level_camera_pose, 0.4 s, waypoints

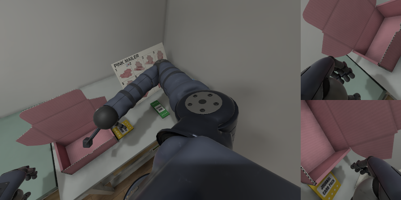R -167 501 287, 30 93 22, -76 10 64, 96, tips 15 -9 124, 21 103 125, 4 103 126, -12 103 121, -28 102 104. L -411 482 28, -27 96 1, 27 9 -96, 34, tips 15 -22 124, 21 -71 125, 4 -71 126, -12 -71 121, -27 -74 109. Base. Head -55 50. Camera 1419, 0 76 65, 100 0 0
R458625322530593522424510564096t500500500i500500500m500500500r500500500l500500500 L397620257473596501527509404034t500500500i500500500m500500500r500500500l500500500 B500500500 E500500

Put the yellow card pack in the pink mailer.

R461636325519596521432498574096m500499500 L397620257473596501527509404033m500501500l500501500
